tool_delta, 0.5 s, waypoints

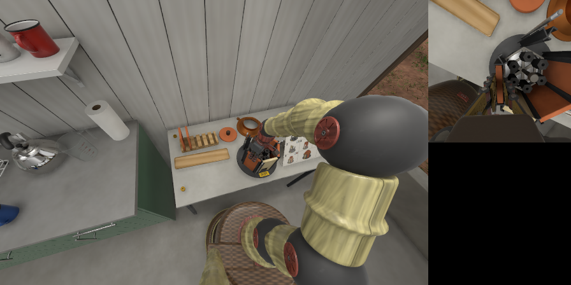R 234 754 383, -2 100 1, 70 0 71, 14. Base. Camera 924, 0 84 54, 100 0 0

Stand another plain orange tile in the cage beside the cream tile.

R500500500500500500515 B500500500
